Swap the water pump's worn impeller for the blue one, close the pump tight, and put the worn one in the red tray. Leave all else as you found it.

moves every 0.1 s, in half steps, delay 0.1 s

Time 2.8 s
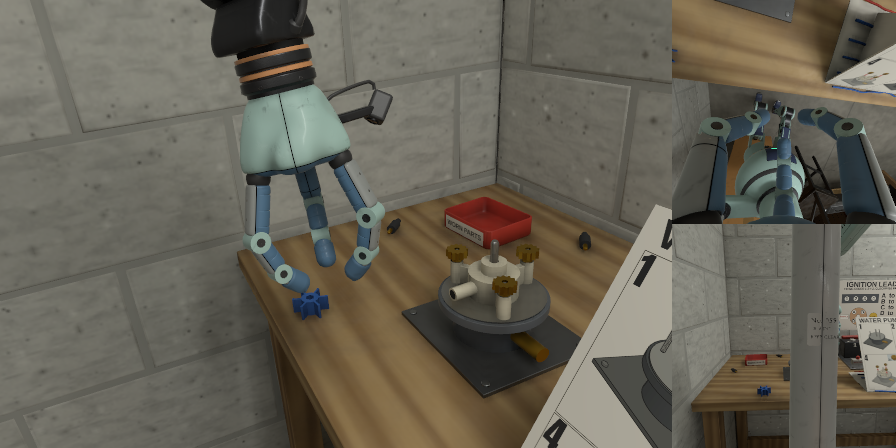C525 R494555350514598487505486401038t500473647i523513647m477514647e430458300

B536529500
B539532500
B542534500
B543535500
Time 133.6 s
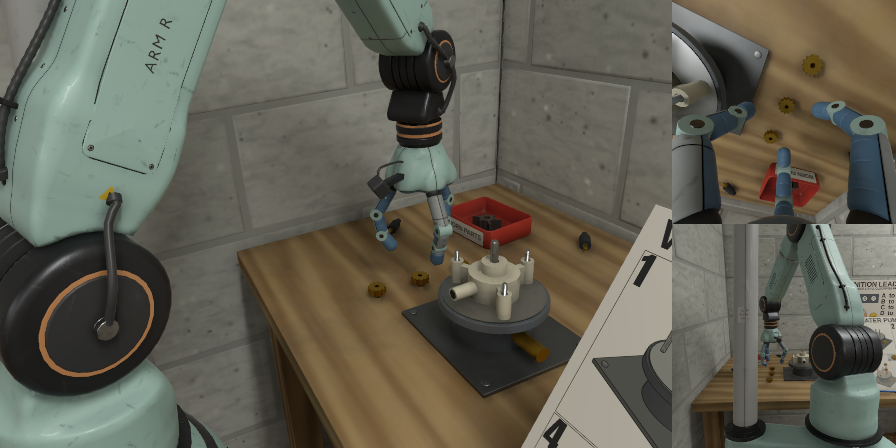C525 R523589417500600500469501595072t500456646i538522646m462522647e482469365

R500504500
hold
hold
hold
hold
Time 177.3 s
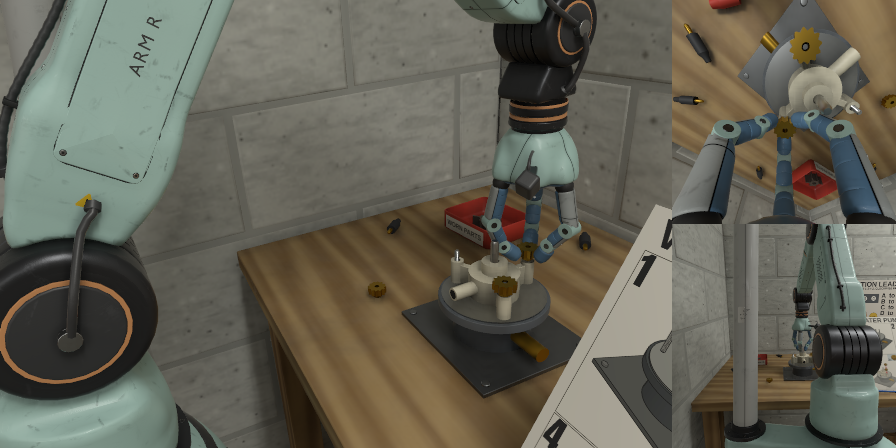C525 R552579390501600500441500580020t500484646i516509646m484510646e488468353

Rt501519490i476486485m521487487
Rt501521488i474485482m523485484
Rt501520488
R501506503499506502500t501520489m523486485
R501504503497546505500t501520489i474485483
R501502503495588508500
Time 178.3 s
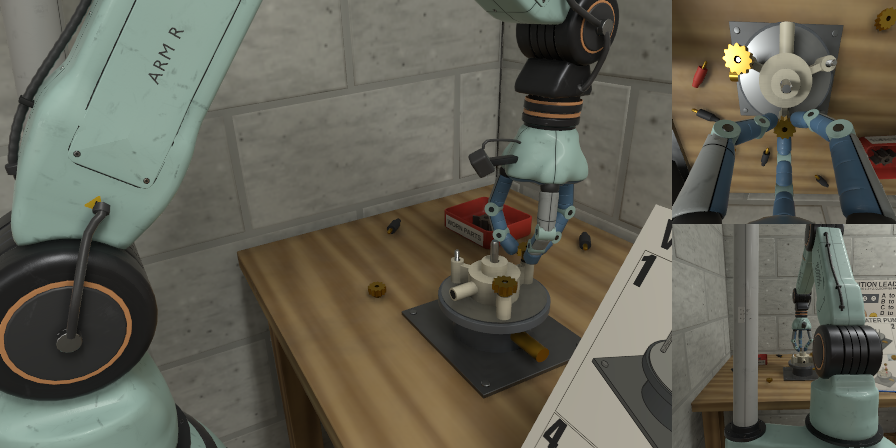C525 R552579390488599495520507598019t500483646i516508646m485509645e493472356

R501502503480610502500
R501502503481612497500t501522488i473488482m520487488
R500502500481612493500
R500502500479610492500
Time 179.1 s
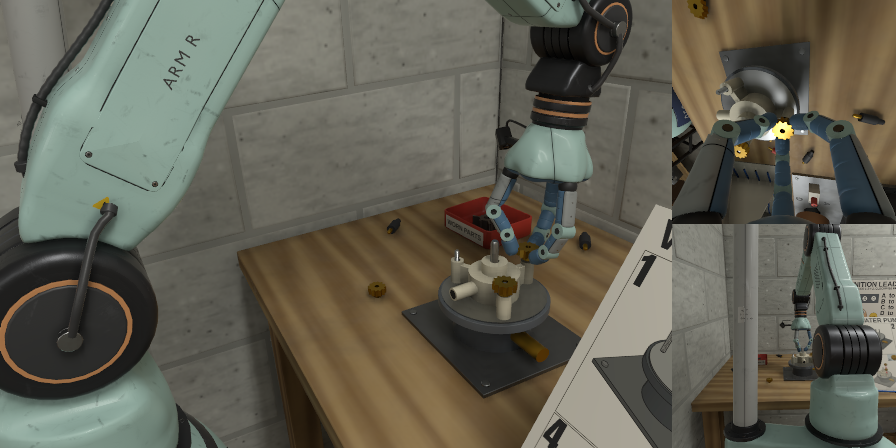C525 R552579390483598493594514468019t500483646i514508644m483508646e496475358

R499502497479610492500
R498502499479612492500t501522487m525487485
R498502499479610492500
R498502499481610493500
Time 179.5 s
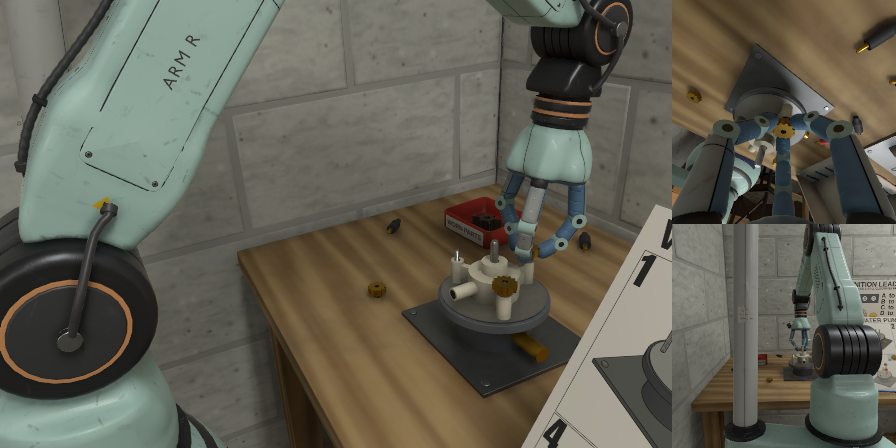C525 R552579390483598494540501408019t500484646i514509645m482509647e496475357

R498502499481610493500t501521488i478485485m525485483
R497502498478612493500t501520489i477484485
R497502498478612493500
R497502498481602493500
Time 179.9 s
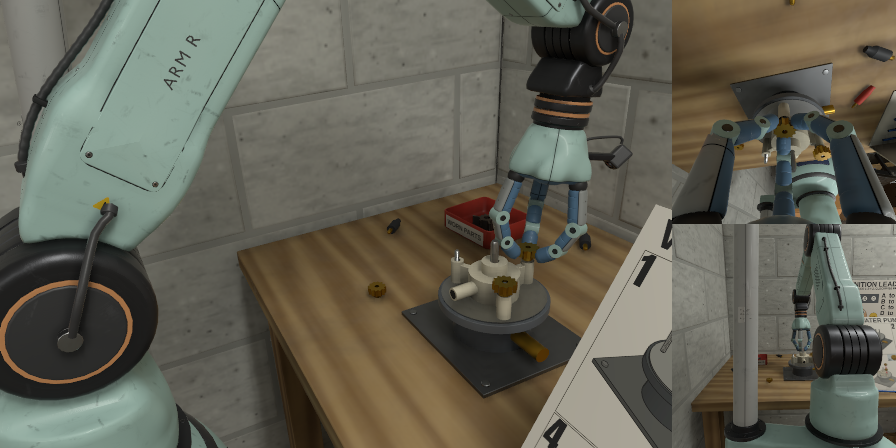C525 R552579390483598493450486415019t500485645i515509646m483510647e496475357

R497502498489564495500
hold
R497502501499504502500
Rt501519490i475484483
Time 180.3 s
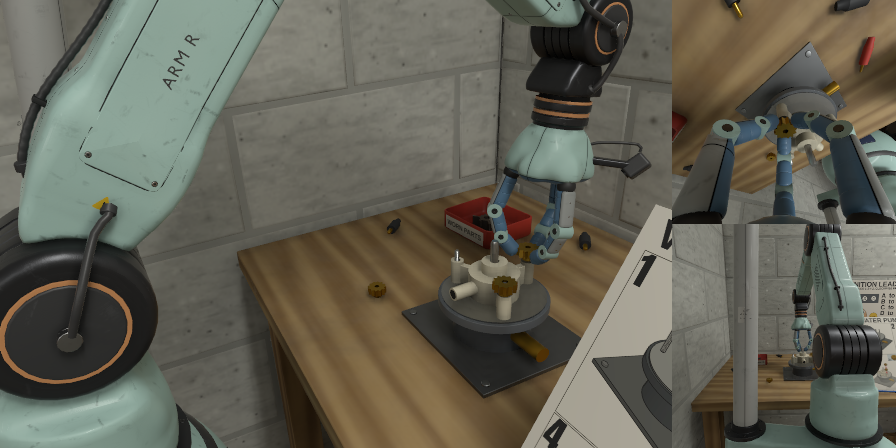C525 R552579390484598494427484433019t500485645i515509646m483510647e496475357

hold
Rt501515493i480488488m519488488
Rt500505498i493496497m507496497
R497498501501490503500t500499500i501500500m499500500
R498488499508454505500t500497500i503501500m497501500
R500482500515414507500t500496500i503502500m496502500
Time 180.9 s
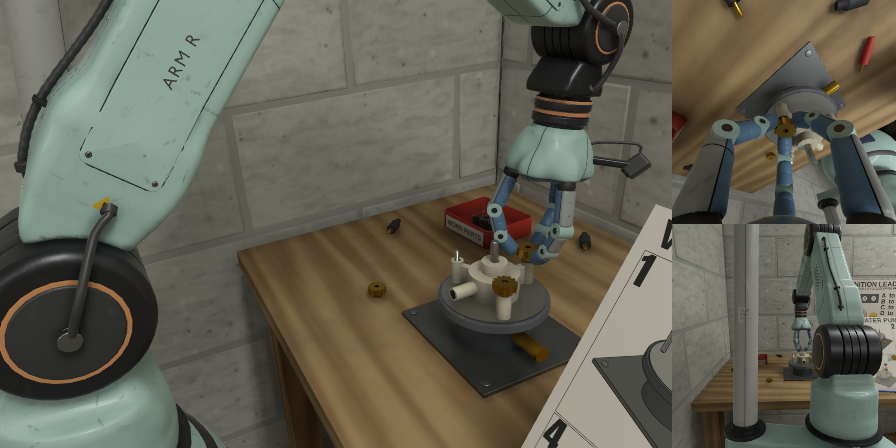C525 R552578390483598493432483429023t500483645i517510647m482511647e496475357

R502484501518394509500
R502494501518390509500
R500500500520390510500t500498501i502501500
R500500500521390508500t500497501
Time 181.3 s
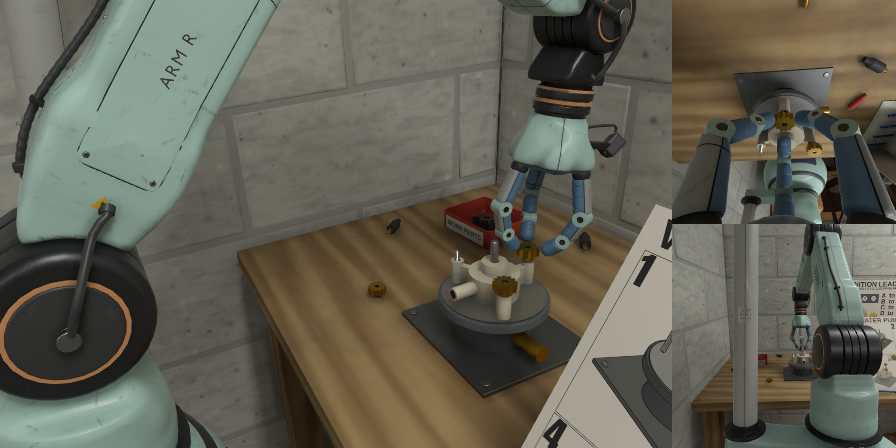C525 R552576390483598493492491401029t500479645i519512647m479512647e496474357

R500500500521390508500
R500500500519392507500
R500500500518392509500t500499500
R500500500520392510500t500499500
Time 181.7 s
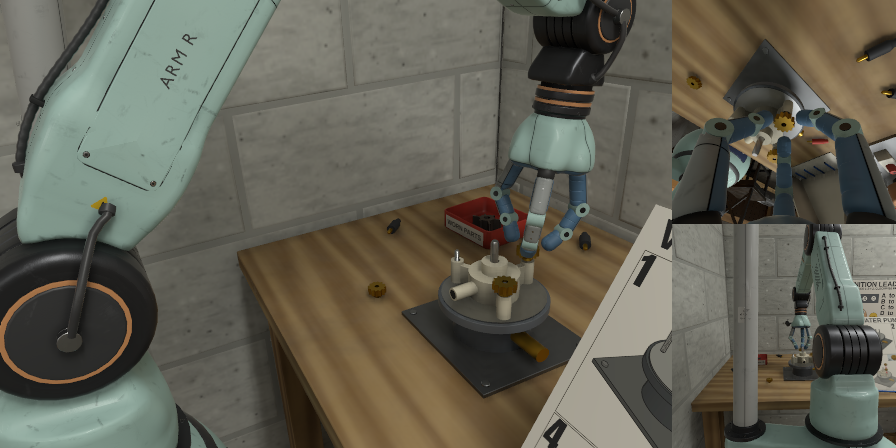C525 R552576390483598493575508434032t500477646i521512647m479512647e496474357

R500500500521390508500
R500500500521390508500
R500500500519390507500
R500500500518392509500
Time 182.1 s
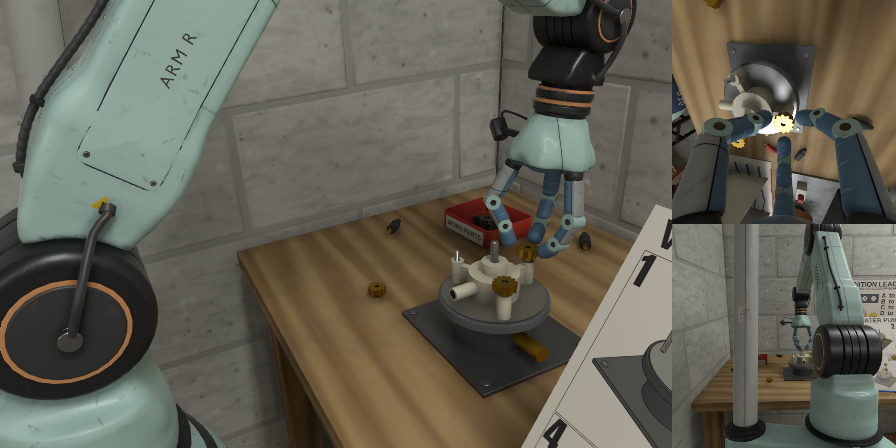C525 R552576390483598493598517501033t500476646i521512647m479512647e496474357

R500500500518392509500
R500500500521390508500
R500500500521390508500
R500500500518392509500
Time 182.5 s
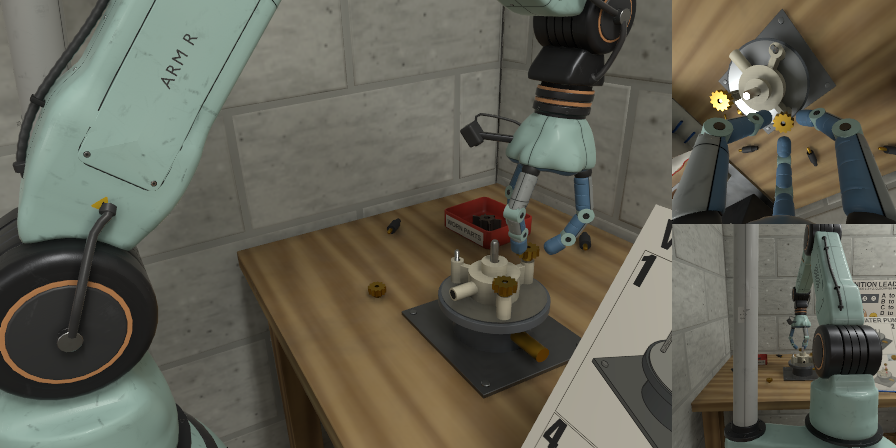C525 R552576390483598493565517574033t500476646i521512647m479512647e496474357

R500500500518390509500
R500500500519392507500
R500500500521392508500
R500500500521390508500
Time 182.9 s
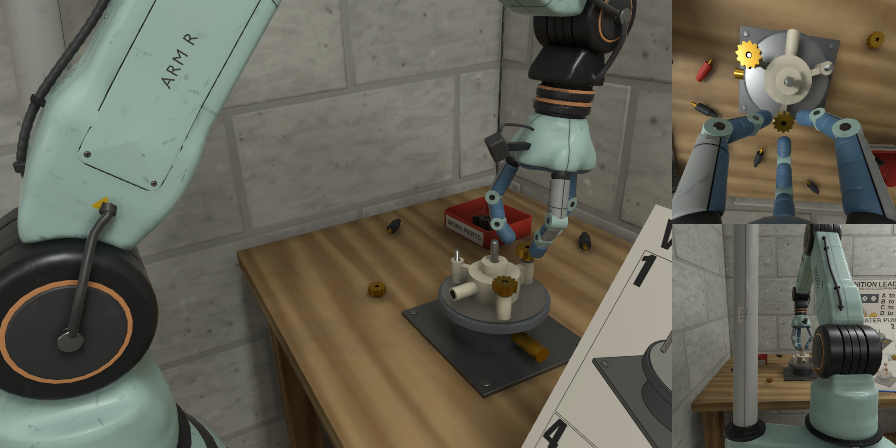C525 R552576390483598493490505599033t500476646i521512647m479512647e496474357

R500500500519390507500
R500500500519392507500
R500504500518392509500
R498508499518392509500
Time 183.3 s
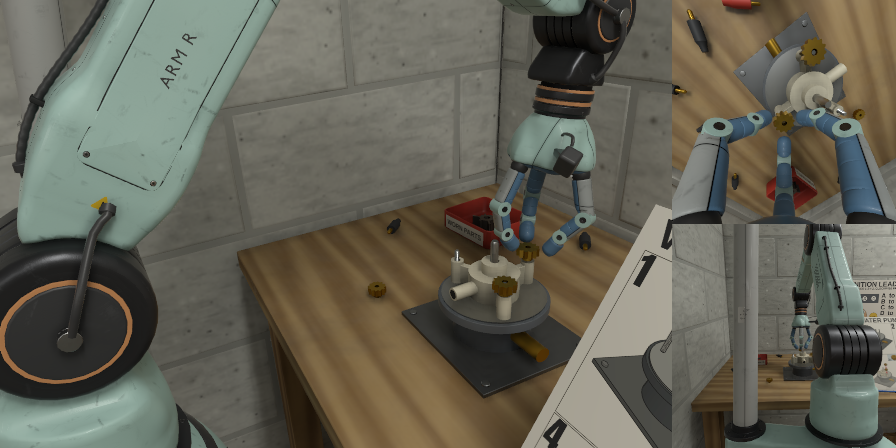C525 R552576390483598493415488551033t500476646i521512647m479512647e496475357

R497514501519392507500
R496516500519400507500
R498510499511436505500
hold
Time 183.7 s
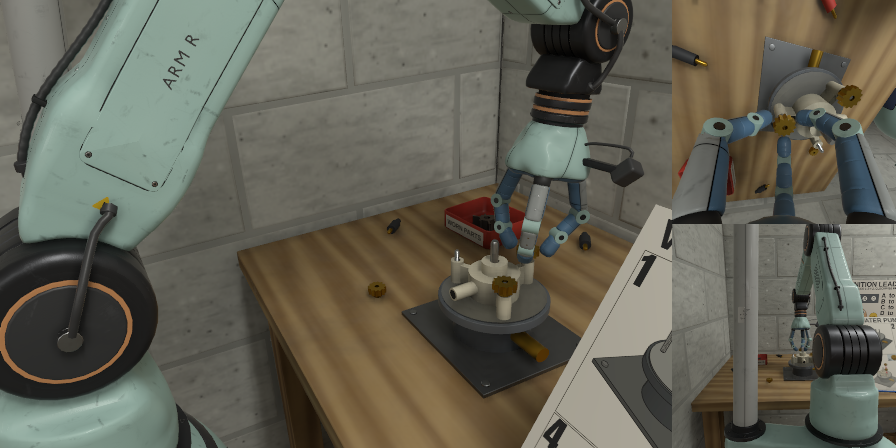C525 R552579390483598493404481478033t500476646i521512647m479512647e496475358

R500500500
hold
Rt500504500i496497500m505497499
R500500500500502500500
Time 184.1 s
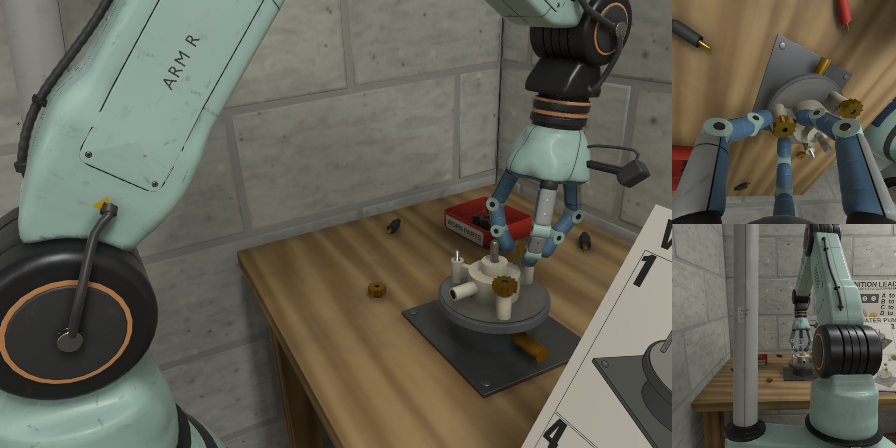C525 R552579390483598493405482474033t500476646i521512647m479512647e496475358

R500500500500504500500t500504501i495497500m505497500
R500500500500504500500t500504500i495497500m504497500
R500500500498512499500t500501499i498499499m501499499
R500500500490548496500t500507496i490494494m509495495
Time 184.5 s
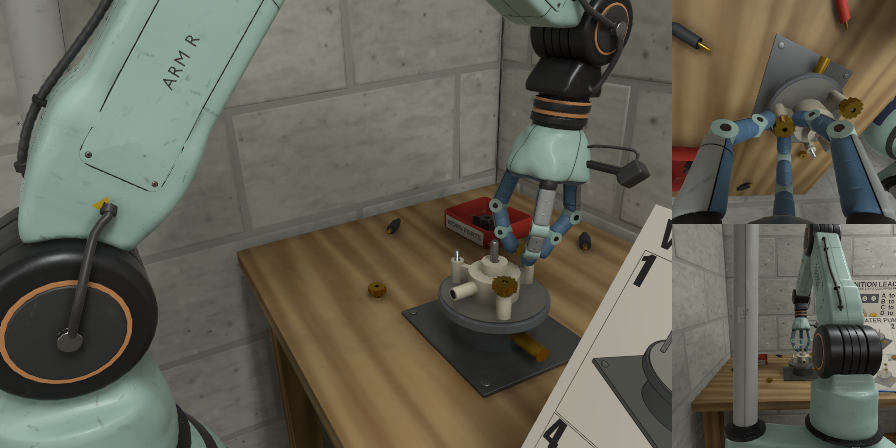C525 R552579390483598493404482479023t500480647i517510648m484510647e496475357

R498500499484586495500t500514493i481490489m517490490
R499500502481604493500t500520490i475487484m523486484
R500498500479608492500t500520490i474487483m523486484
R500498500480608490500
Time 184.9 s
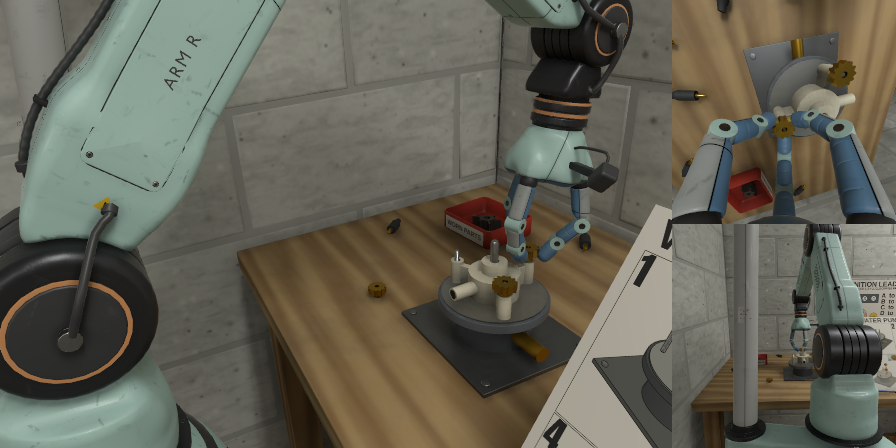C525 R552579390483598493409487540020t500481646i516508646m486509645e496475358

R498498499482608491500m522486485
R498498499481608493500
R498498499480608494500
R498498499481608493500
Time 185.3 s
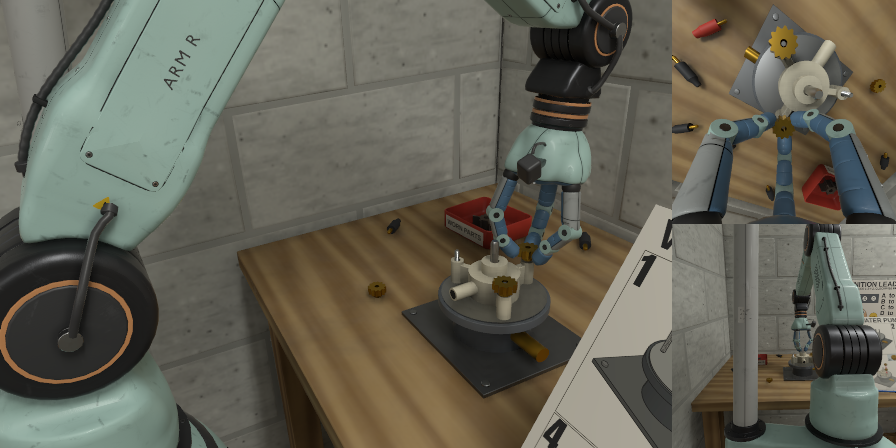C525 R552579390483598493466500594019t500481646i516507646m486509645e496475357

R498498499479610492500t500520489i474489483m521486486
R497498498479608492500
R496498500480610494500
R496498500481608493500
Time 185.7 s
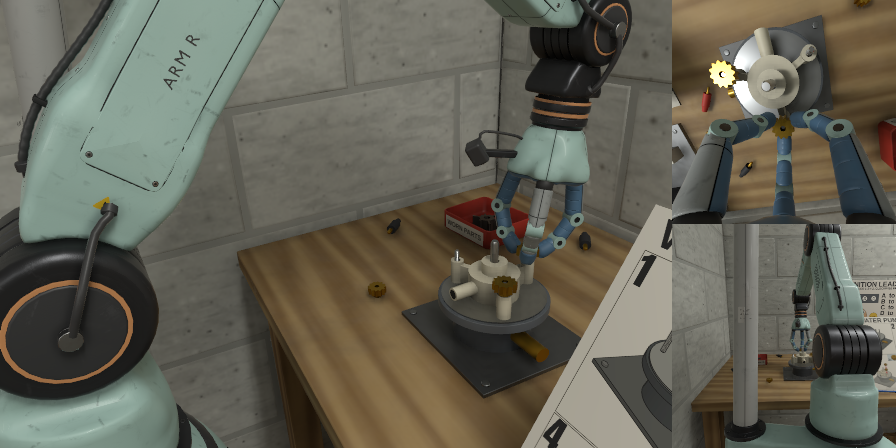C525 R552579390483598493545514588019t500481646i516507645m486509645e496475357

R497500501481608493500
R497500501480608494500i476489485m522486486
R497500498480608494500
R497500498481608493500
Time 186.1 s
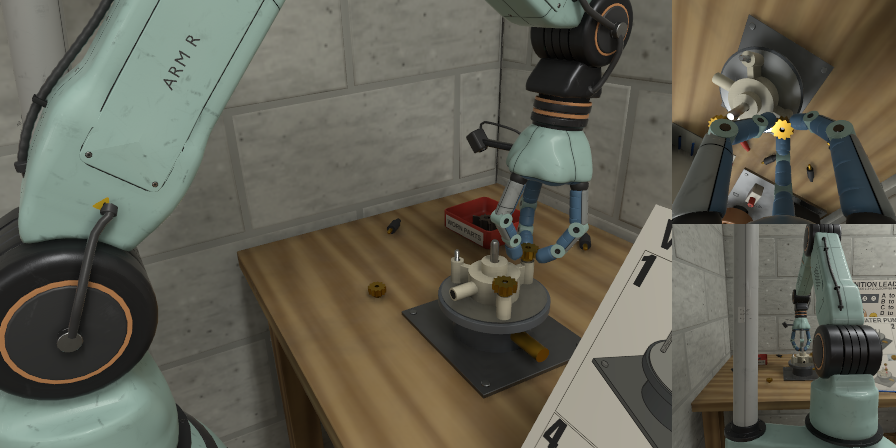C525 R552579390483598493597518515019t500481646i514508644m484508645e496475357

R496500500481608493500i478488487m524486485
R496500500480608494500
R496500500480610494500t500520489i479487487m526486483
R496500500479608492500
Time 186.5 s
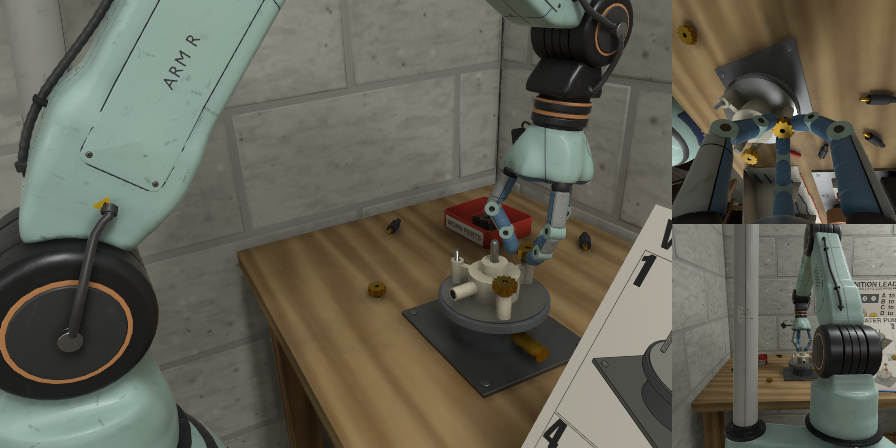C525 R552579390483598494584511446019t500482646i513509644m483508646e496475357

R496500500481608493500
R496500500480610494500
R496500500480608494500
R497500501481608493500
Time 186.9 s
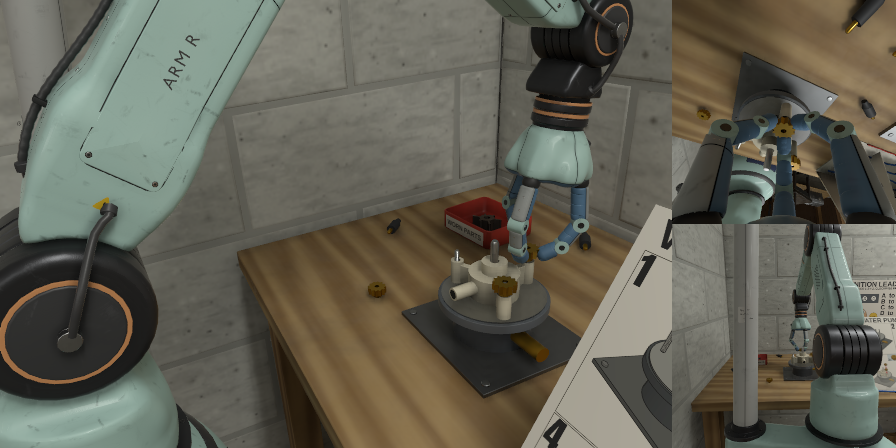C525 R552579390483598493519497402019t500483645i514509645m484509646e496475357

R497500501481608493500
R496500500480608494500t500517491i478485486m526484482
R497500501480602494500
R497500501488564497500
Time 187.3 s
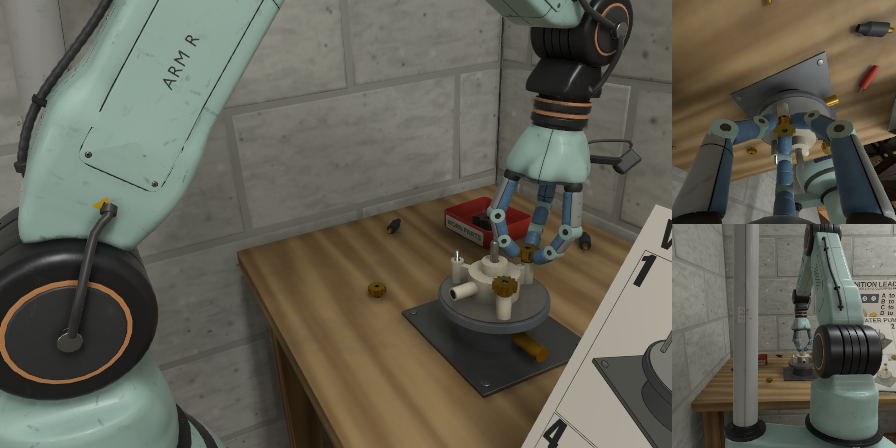C525 R552579390483598494442485420019t500483645i516509646m485510646e496475357

Ri475487484m524483482
hold
hold
Rt500509496i486493493m513491492
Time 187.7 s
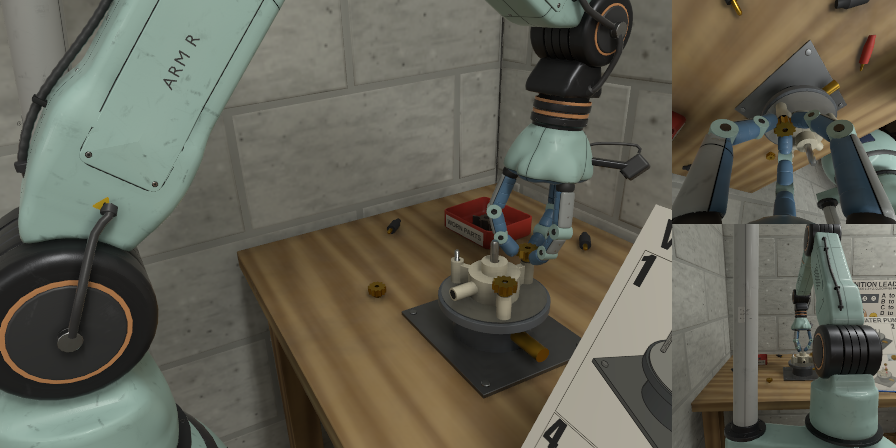C525 R552579390483598493428483433019t500483645i516509646m486510646e496475357

R497496501502492501500t500499500i500499500m501500500
R499488502507454504500t500498500i502501500m498501500
R502482501515414507500t500496500i503501500m497502500
R502486501518394509500i502501499
